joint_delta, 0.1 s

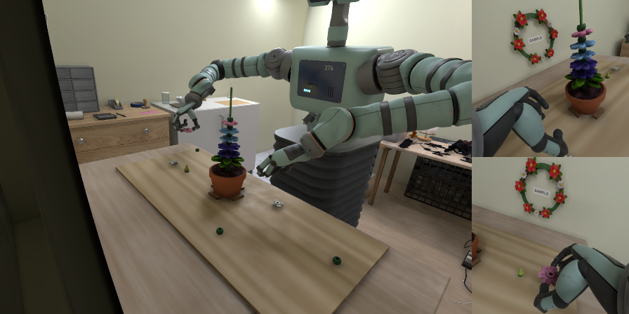R joints 43 77 -47 118 -137 47 -117, 496 -227 942, 4 49 -87, 100 -8 0, 21, tips 13 16 90, 14 62 91, 5 37 56. L joints 65 76 -78 122 56 -35 94, 461 155 926, -7 -50 -87, -99 14 0, 28, tips 13 -12 91, 13 -67 92, 5 -37 62. Torso joints 259. Camera 901 557 1207, -58 -72 -37, -79 61 5

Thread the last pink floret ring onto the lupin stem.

R579473492518506579489485t501507499i501493499m500500499 L429515506493430548489499t500500500i500500500m500500499
